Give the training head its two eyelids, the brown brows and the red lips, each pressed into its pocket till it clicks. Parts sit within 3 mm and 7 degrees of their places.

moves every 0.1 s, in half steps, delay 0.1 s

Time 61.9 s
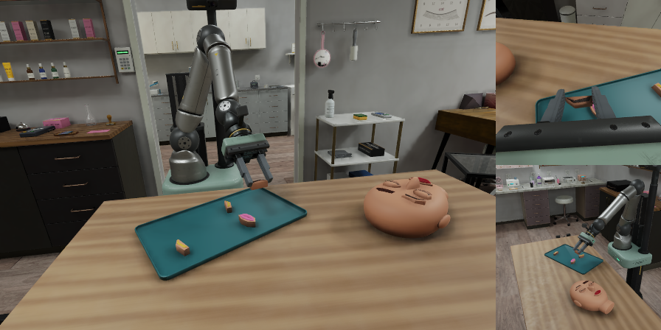C520 R508565397534560428410499457042e471477512

R547490496500464500500e466492455
R549492497500464500500e487500462
R550494495500462500500e509508467
R550494495500462500500e524512472
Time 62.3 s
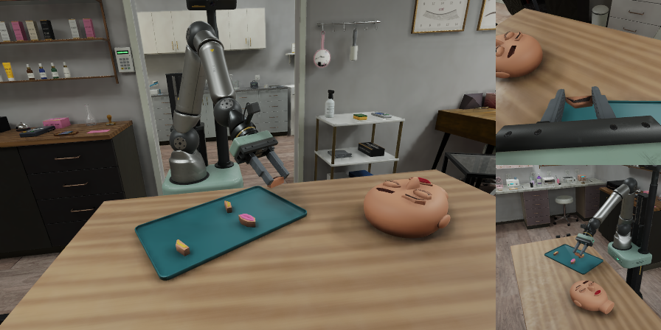C520 R519563396553560440425500434042e464475502

R549494497502464501500
R549494497500464500500
R548496494500462500500
R548496494501462498500
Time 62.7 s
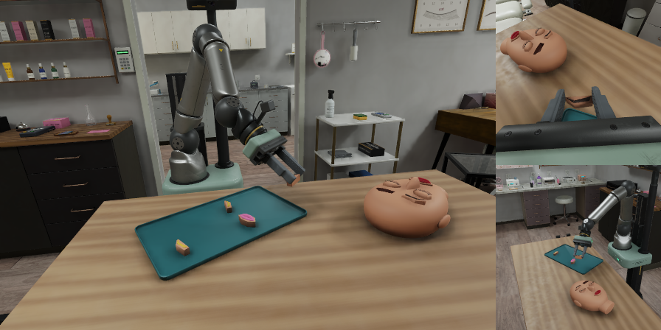C520 R530562395568560457447500415042e470478496

R547496496501464498500
R549494497500464500500
R550496495500464500500
R550496495500464500500
